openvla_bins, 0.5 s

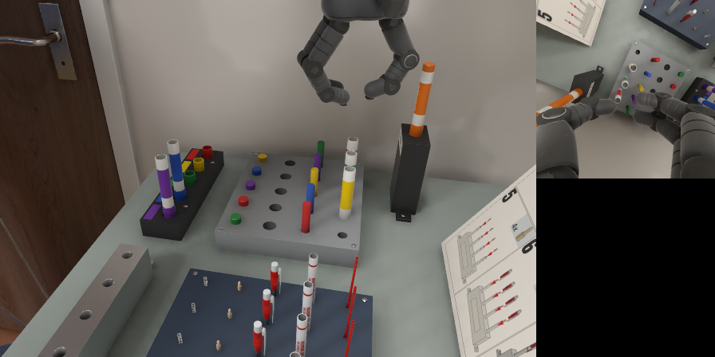R 123 -116 625, 0 84 55, -99 9 -14, 26, tips 0 -25 159, 15 24 160, -15 23 160. Camera 418, -1 -84 -55

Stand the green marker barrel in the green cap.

130 186 166 128 128 128 44 128 128 128 128 128 128 128 128 128
